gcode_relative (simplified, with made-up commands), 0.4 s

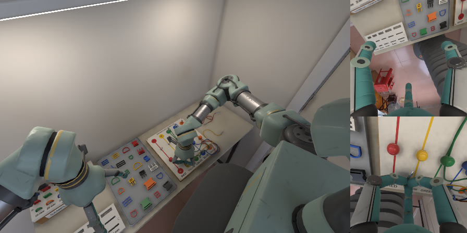R 364 -177 801, -1 0 -100, -50 -87 0, 2, tips 0 -13 133, 3 4 133, -9 5 132. L 405 172 1070, 0 0 -100, 0 -100 0, 142, tips 0 82 147, 71 -41 147, -71 -41 147. Base. Camera 159 149 1537, 43 -54 -73, -78 -62 -1

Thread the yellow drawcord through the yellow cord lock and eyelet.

T1 G91 G1 X9.9 Y-7.9 Z-8.9 A0.0 B0.0 C0.0 S0.0
T2 G91 G1 X-0.1 Y-0.5 Z0.1
